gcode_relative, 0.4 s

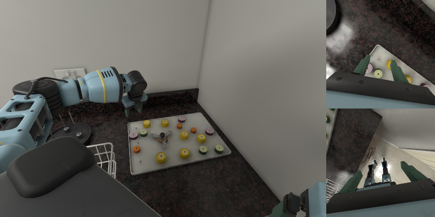R 269 -111 250, 11 0 -99, 0 -100 0, 110. L 490 526 118, 11 34 -93, 95 -31 0, 58. Base. Head 35 34. Camera 77 51 554, 68 47 -56, 57 -82 0

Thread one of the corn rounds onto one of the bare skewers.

T2 G91 G1 X41.8 Y-28.6 Z-41.9 A-0.5 B-0.1 C2.3 S57.6
